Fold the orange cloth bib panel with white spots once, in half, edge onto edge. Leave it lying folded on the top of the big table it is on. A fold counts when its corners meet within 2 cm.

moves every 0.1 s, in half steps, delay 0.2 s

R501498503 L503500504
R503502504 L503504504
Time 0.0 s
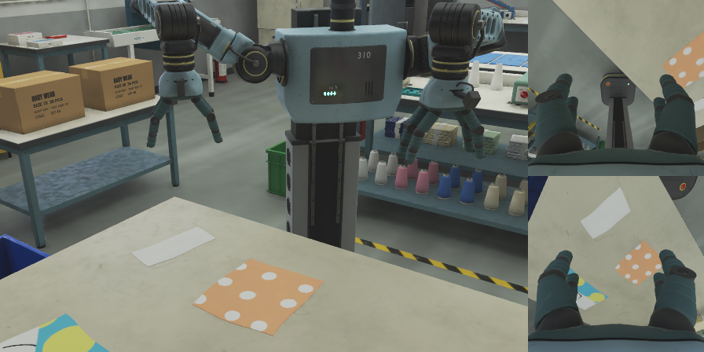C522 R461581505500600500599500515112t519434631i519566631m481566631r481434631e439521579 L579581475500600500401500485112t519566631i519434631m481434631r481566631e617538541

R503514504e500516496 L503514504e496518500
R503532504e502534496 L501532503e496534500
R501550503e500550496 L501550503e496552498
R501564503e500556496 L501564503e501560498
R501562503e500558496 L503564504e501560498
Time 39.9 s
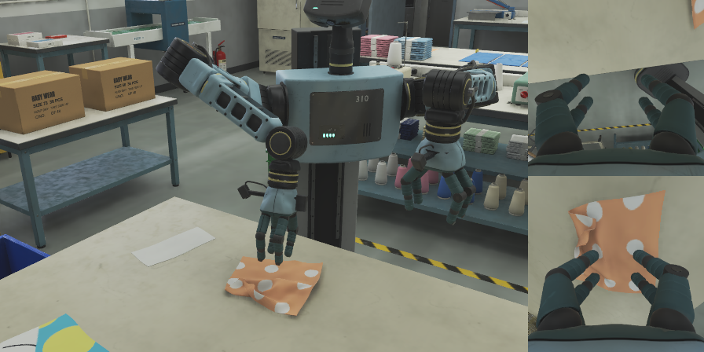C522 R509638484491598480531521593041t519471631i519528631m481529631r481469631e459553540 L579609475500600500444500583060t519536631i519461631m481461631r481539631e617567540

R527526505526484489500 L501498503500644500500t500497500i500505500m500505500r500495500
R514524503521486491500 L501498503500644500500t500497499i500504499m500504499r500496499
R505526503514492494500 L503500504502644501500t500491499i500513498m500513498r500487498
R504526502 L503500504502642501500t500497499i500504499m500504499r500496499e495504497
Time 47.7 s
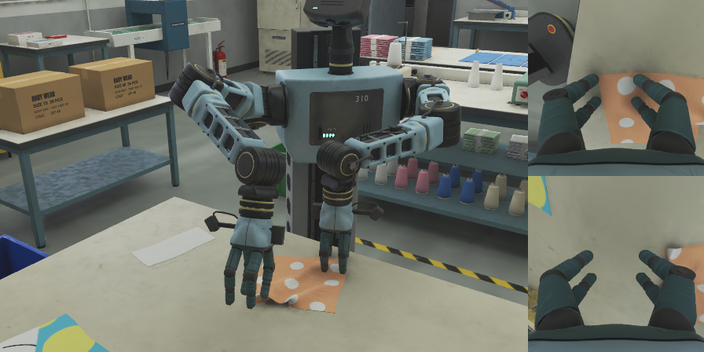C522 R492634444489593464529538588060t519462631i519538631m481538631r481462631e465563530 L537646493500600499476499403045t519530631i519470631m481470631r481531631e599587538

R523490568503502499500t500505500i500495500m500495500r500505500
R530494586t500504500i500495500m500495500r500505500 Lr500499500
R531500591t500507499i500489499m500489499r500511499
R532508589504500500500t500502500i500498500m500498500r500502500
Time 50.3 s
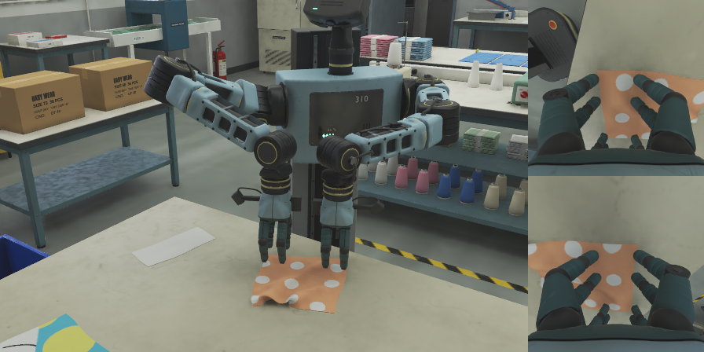C522 R506643497500600498517502599045t519470631i519531631m481531631r481470631e450562542 L536644492500600500483500401045t519531631i519470631m481469631r481530631e598586538

R502514501 L504512502
R502508501 L504508502
hold
R501504503
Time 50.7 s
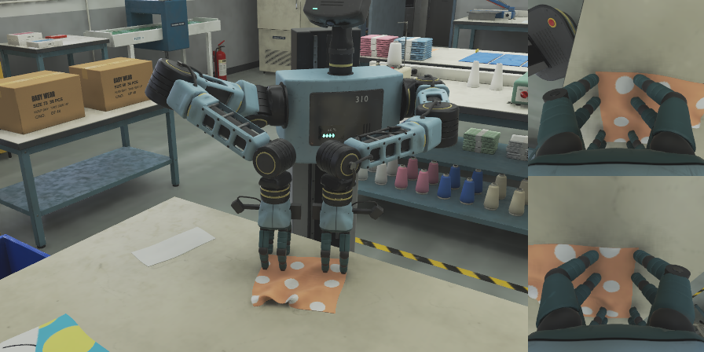C522 R506647497500600499517501599045t519470631i519531631m481531631r481470631e450562541 L536646492500600500484500401045t519530631i519470631m481469631r481530631e598588538

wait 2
Rt500504500i500496500m500495500r500505500 L501502503t500495500i500505500m500505500r500495500
hold
Rt500504500i500496500 L501504503t500495500i500505500m500505500r500495500
Rt500504500i500496500m500495500r500505500 Lt500495500i500505500m500505500r500495500
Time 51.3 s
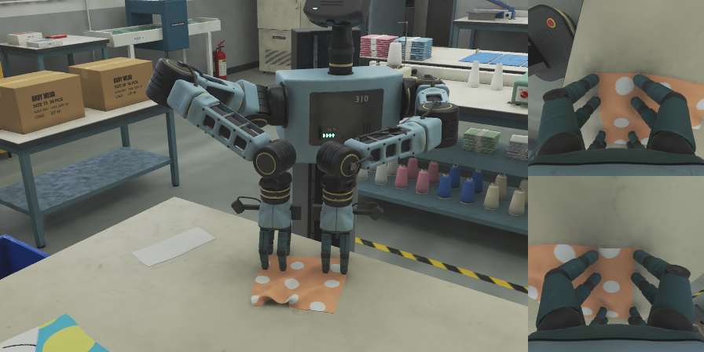C522 R506647497500600499517501599043t519471631i519530631m481530631r481471631e450562541 L536646492500600500484500401041t518529631i519472631m481471631r481529631e598588538

Rt500504500i500496500m500495500r500505500 Lt500495500i500505500m500505500r500495500
Rt500504500i500496500m500495500r500505500 Lt500495500i500505500m500505500r500495500
R502502501t500504500i500496500m500495500r500505500 Lt500495500i500505500m500505500r500495500
Rt500504500i500496500m500495500r500505500 Lt500495500i500505500m500505500r500495500
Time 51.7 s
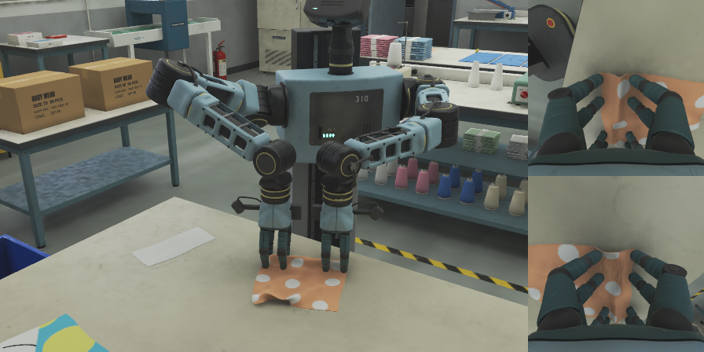C522 R506647497500600499517501599034t519475631i519525631m481525631r481476631e450563541 L536646492500600499484499401030t518523631i519477631m481476631r481524631e598588538

Rt500504500i500496500m500495500r500505500 Lt500495500i500505500m500505500r500495500
R501504503t500504500i500496500m500495500r500505500 Lt500495500i500505500m500505500r500495500
Rt500504500i500496500m500495500r500505500 Lt500495500i500505500m500505500r500496500
Rt500504500i500496500m500495500r500505500 L501502503t500496500i500505500m500505500r500496500
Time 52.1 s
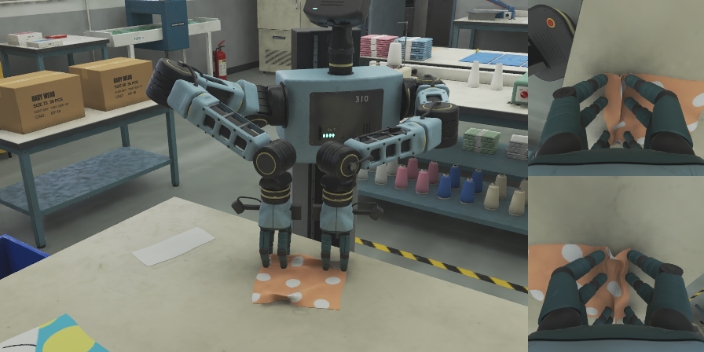C522 R506647496500600499517501599026t519479631i519521631m481520631r481480631e450562541 L536646492500600499484499401019t518518631i519483631m481481631r481519631e598588538

R501502503t500504500i500496500m500495500r500505500 Lt500496500i500505500m500505500r500496500
Ri500496500m500495500r500505500 L501504503t500496500i500505500m500505500r500496500
Rt500503500i500496500m500495500r500505500 Lt500496500i500505500m500505500r500496500
R501504503t500503500i500502500m500495500r500505500 Lt500496500i500505500m500505500r500496500
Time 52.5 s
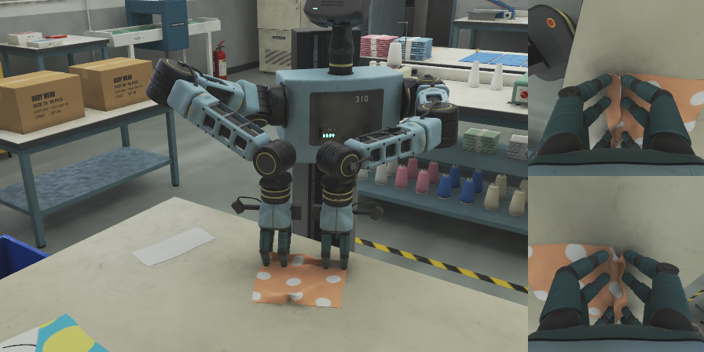C522 R506647497500600499517501599015t519484630i519516631m481514631r481485631e450562541 L536646492500600500484500401007t518512631i519489631m481487631r481514631e598588538

Rt500503500m500495500r500505500 Lt500496501i500506500m500506500r500496501
Rt500503501m500495500r500505500 L502504501t500495500i500506499m500506499r500498500
Rt500503501m500495500r500505500 Lt500495500i500507499m500506499r500501500
Rt500504501m500494500r500505500 L502504501t500499500i500508499m500506500
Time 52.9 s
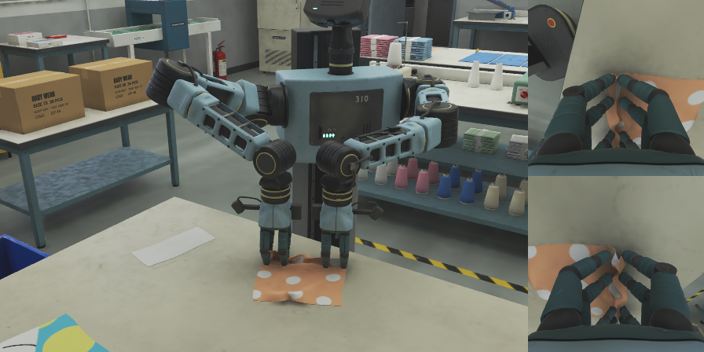C522 R506646497501600499517501599013t519487630i519517631m481511631r481489631e450562541 L536646492500600500484500401002t518509632i519491632m481491632r481511631e598588538

R499504502t500505500m500494499r500506499 Lt500499499i500503499m500506500
Rt500505500m500493499r500502499 Lm500506500
R499504502t500506500m500492499 Lt500487494i500519490m500515491r500484493
Rt500505500i500501500 Lt500477488i500533479m500527480r500469483
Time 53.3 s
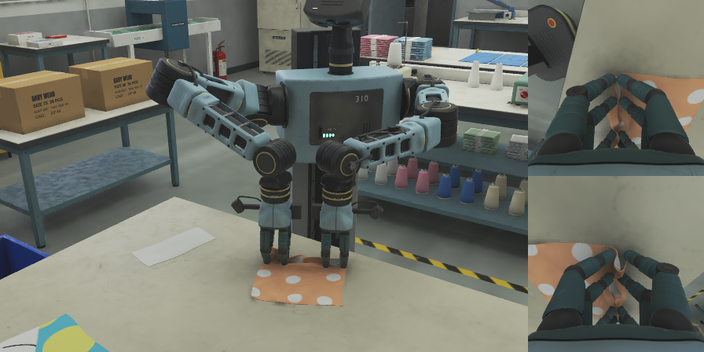C522 R506646497501600499517501599009t519492631i519518631m481508632r481491632e450562541 L536646492500600500484500401000t518509632i519492633m481496632r481513631e597588538

Rt500505500m500493499 Lt500471481i500541467m500536468r500460471
Rt500509495i500484495m500482491r500519492 Lm500536469r500461472
R500504500t500518488i500469485m500468478r500533480
R500502500t500524482i500461475m500459466r500543468
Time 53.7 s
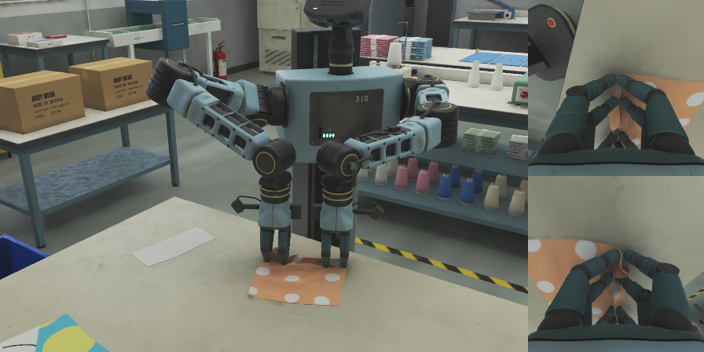C522 R506646497501600499516501599004t519499631i519518631m481505633r481489632e450563542 L536646492500600500484500401000t518507631i519494632m481497631r481511631e598588538

Rr500542468 Lt500472482
hold
hold
hold
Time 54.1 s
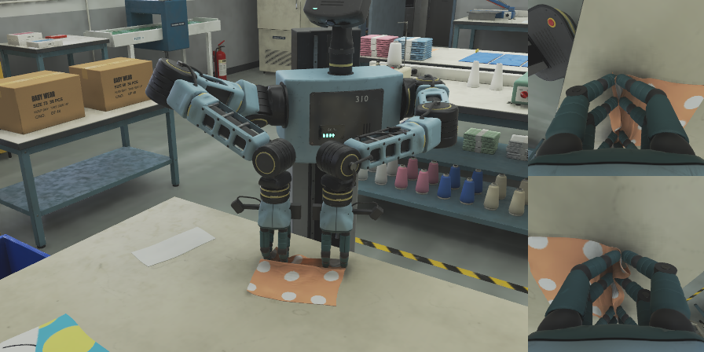C522 R506646497501600499516501599000t519499630i519515630m481505632r481491632e450563542 L536646492500600500484500401000t519506630i519493632m481497631r481511631e598588538

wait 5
R503498504 L503498504
R503492508 L504490509
R504484513 L506482514
R506476519 L508474520
R508470527 L509468525
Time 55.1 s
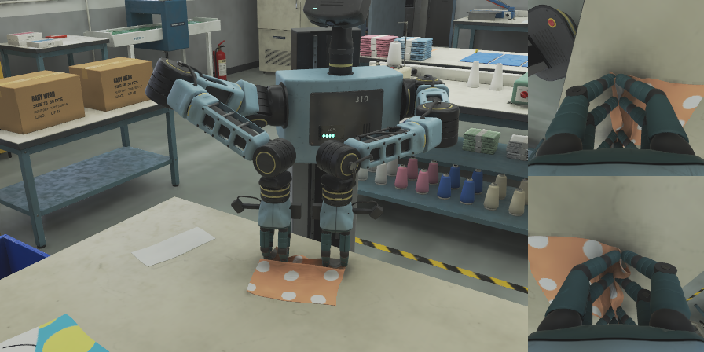C522 R506645498501600499516501599000t519499630i519515630m481505632r481491632e450562542 L537645493500600500484500401000t519506630i519493632m481497631r481511631e599587538

R510470532 L509466530
R510472532 L512468533
R512476533 L511472535
R510480532 L512476533
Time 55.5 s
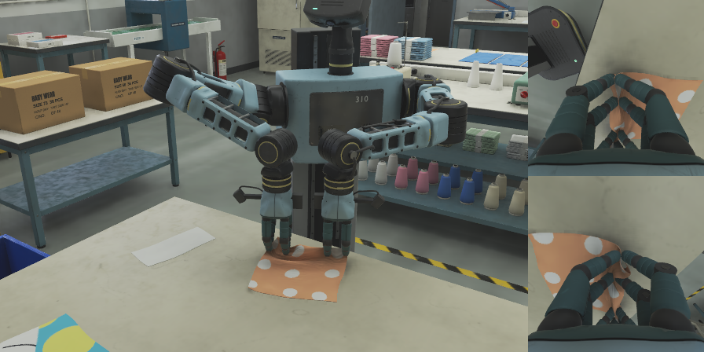C522 R507641501501600499517501599000t519499630i519515630m481505632r481491632e448560545 L538640497500600500484500401000t519505630i519492633m481497631r481511631e603585537

R510484528 L509480530
R505490521 L507486522
hold
R502498505
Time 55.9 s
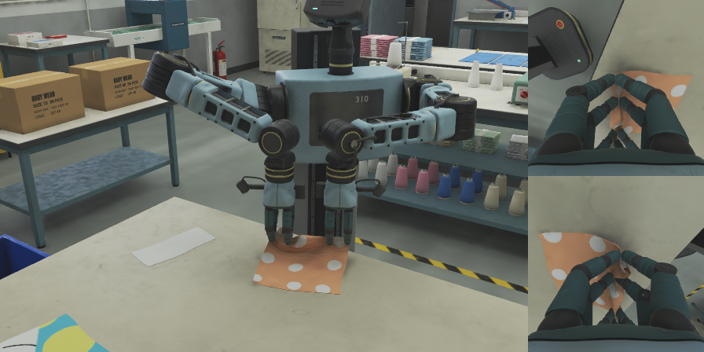C522 R508638506500600499517501599000t519499630i519515630m481505632r481491632e447559546 L539637501500600500484500401000t519505630i519492633m481497631r481511631e607583537

hold
hold
hold
hold
hold
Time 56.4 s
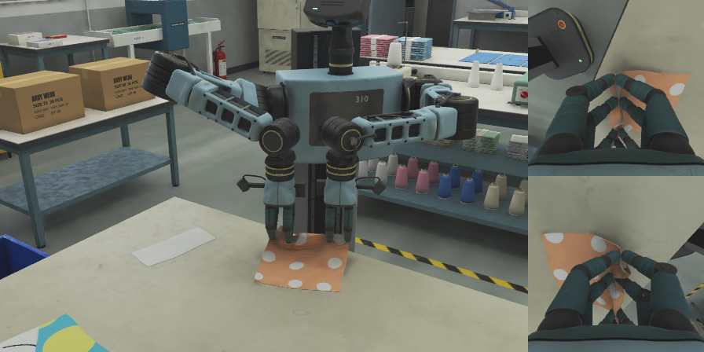C522 R508638506500600499517501599000t519499630i519515630m481505632r481491632e447559546 L539637502500600500484500401000t520505630i519492633m481497631r481511631e607583537

hold
hold
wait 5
R500496496 L499496493500502500500
R498494490500498500500 L498492483499506502500
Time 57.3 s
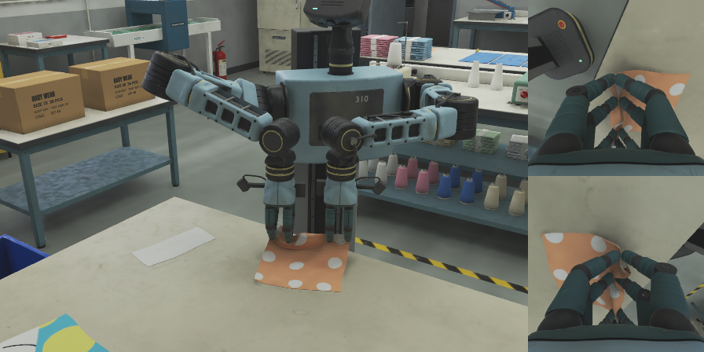C522 R508638506500600499517501599000t519499630i519515630m481505632r481491632e447559546 L539637502500600500484500401000t520505630i519493632m481497631r481511631e607583537

R496494482 L493488469497510501500
R492494476500496500500 L491486461496514500500
R491496470 L487488455493516501500
R492500469499496502500 L488494453492516503500
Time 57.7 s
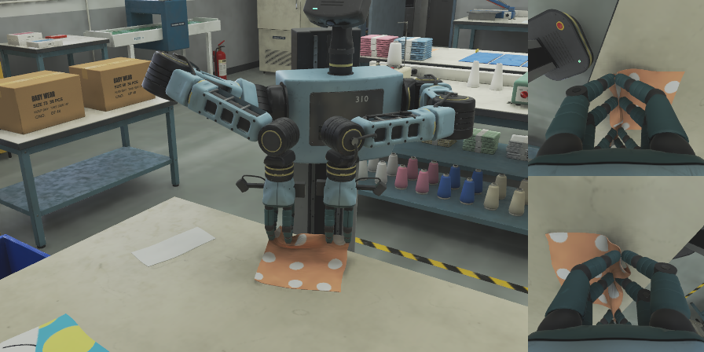C522 R508638504501600499515500599000t519499630i519515630m481505632r481491632e448559546 L538635498500600499480499402000t520505630i519493632m481497631r481511631e604583537

R492504469499496502500 L489502451489518503500
R492508469499494502500 L488510453489518503500
R492514471 L489518456489516503500
R493518474500496500500 L489526460489516503500
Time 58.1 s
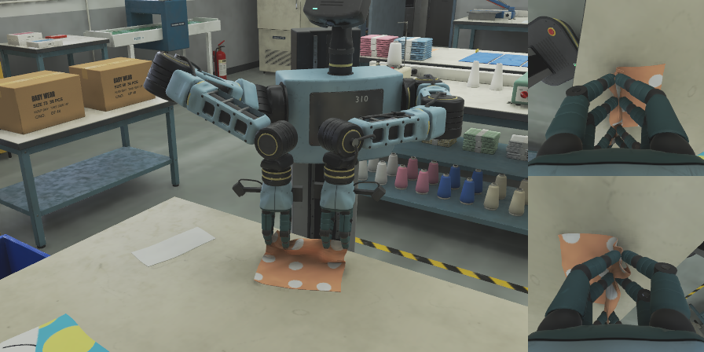C522 R506638498500600500513500599000t519499630i519515630m481505632r481491632e449559544 L536635490498600495471495405000t520505630i519493632m481497631r481511631e599583538

R495520479498496499500 L492530469489512503500
R498520483 L493532474492510503500
R498520487 L497530480495508502500
R498516490499498502500 L498526487496506503500i500542466
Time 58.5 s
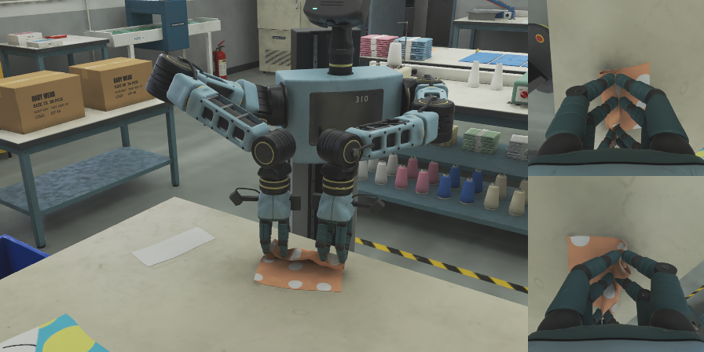C522 R505641494500600500511500599000t519499630i519515630m481505632r481491632e451561542 L534640483496599491464490407000t519506630i519492633m481497631r481511631e595586539

R498510495 L499516493
L499508497497502501500
hold
hold
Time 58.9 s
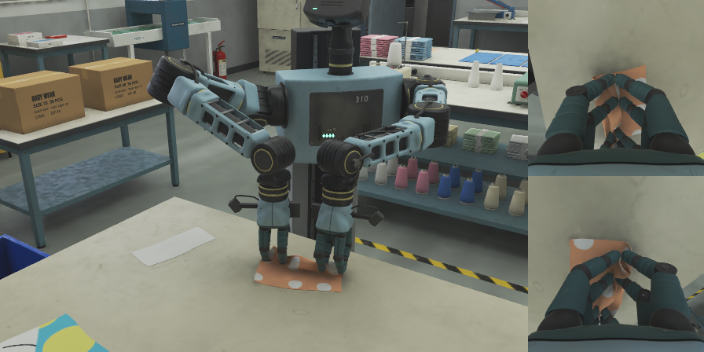C522 R505644493500600500510501600000t519499630i519515630m481505632r481491632e452561541 L534643481495599490461488409000t519505630i519492633m481497631r481511631e593588539

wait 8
Rr500541469
R504500502498500499500t500519487i500467481m500465473r500536475 L501498503497500501500t500480488i500536473m500530476r500467478
R504498502494502499500t500499496i500486493m500488490r500514491e501502498 L501498503496500503500t500499497i500514490m500508492r500487492e505492498
R504496500488502501500t500478501i500509500m500517498r500487499e490502506 L499496502491498504500t500519501i500486498m500481500r500512500
